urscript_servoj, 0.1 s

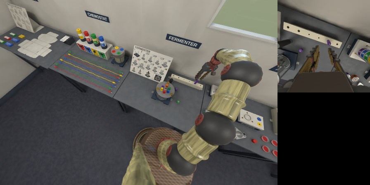R joints 9 39 23 60 0 59 -28, 755 -113 956, -2 0 -100, 33 -94 -1, 34. Torso joints 252. Base. Camera 38 215 1722, 40 18 -90, 40 -92 0
servoj([0.1556, 0.6893, 0.3945, 1.0473, -0.0010, 1.0223, -0.4935])
rq_move(189)
set_torso([0.252])
set_base([0.000, 0.000, 0.0000])

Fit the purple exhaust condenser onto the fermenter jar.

servoj([0.1746, 0.7457, 0.3689, 0.9873, -0.0027, 1.0372, -0.4932])
set_base([0.000, 0.000, 0.0002])
